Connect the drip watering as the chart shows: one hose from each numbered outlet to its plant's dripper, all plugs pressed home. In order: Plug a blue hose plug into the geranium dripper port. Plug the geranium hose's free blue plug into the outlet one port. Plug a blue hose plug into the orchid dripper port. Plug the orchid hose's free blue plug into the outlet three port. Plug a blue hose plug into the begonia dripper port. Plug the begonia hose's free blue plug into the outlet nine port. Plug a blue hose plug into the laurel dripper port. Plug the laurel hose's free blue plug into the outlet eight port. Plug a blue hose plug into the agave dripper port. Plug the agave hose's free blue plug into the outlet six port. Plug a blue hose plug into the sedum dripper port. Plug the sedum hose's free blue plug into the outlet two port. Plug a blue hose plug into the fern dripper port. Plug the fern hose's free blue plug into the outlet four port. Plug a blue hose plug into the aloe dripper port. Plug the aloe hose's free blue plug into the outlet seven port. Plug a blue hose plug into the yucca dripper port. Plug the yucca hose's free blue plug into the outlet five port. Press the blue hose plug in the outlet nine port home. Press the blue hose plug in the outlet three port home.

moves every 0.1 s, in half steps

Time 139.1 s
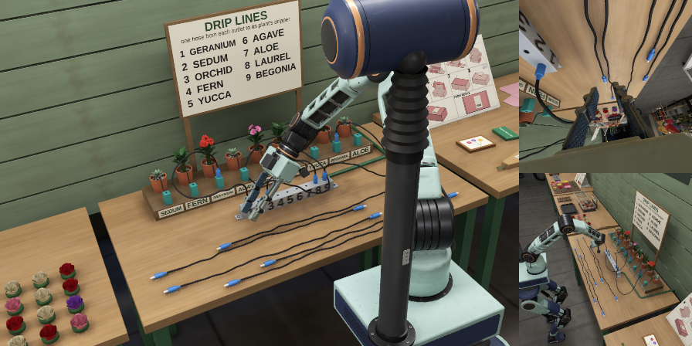C531 R473723565441574468550503414034e561614541

R459558489490510505500
R477548492e496538526
R492526495e503518512
Re502504502
R500500500
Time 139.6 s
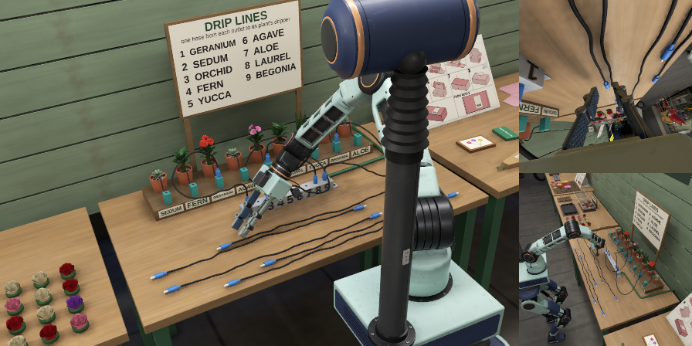C531 R467733563438571467547500411033e560622547

hold
hold
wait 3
R481506491500498500500
R461514481500496500488
R457520479
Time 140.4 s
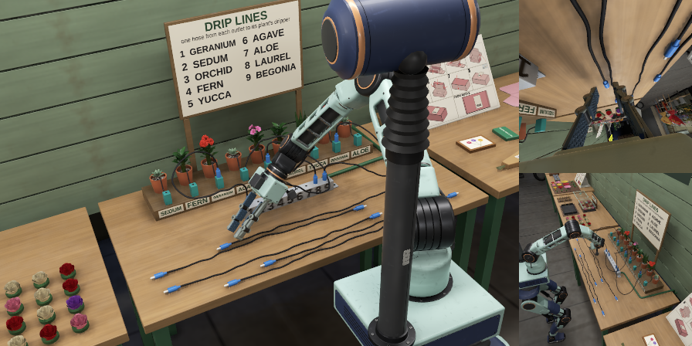C531 R463735561438571466548500412031e556624548

R465518481
R475516486
R481514491
R486508503
R491504511
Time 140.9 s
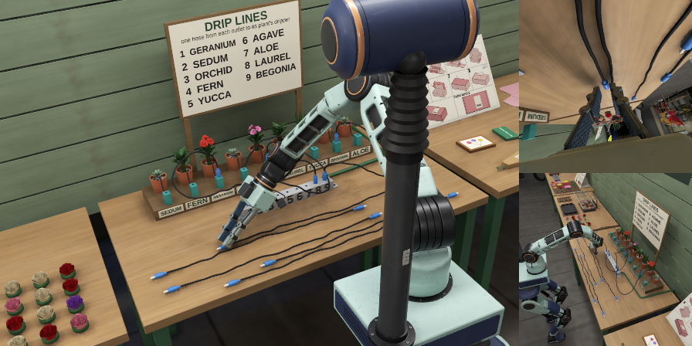C531 R456739558438571466548500412022e551627549

R495506510
R498508504
hold
hold
hold
